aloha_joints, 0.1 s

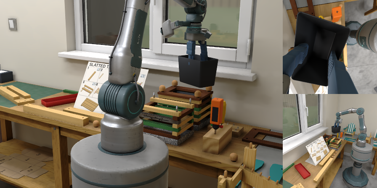R joints 26 10 99 1 71 -71, 463 -204 354, -1 1 -100, -71 70 2, 62. Torso joints 133. Base. Camera -1130 -325 647, 94 21 -27, 22 -98 0
[0.447, 0.183, 1.728, 0.011, 1.241, -1.242, 0.68, 0.133, 0.000, 0.000, 0.000]

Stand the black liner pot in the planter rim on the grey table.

[0.532, 0.261, 1.593, 0.005, 1.292, -1.148, 0.73, 0.133, 0.000, 0.000, 0.000]
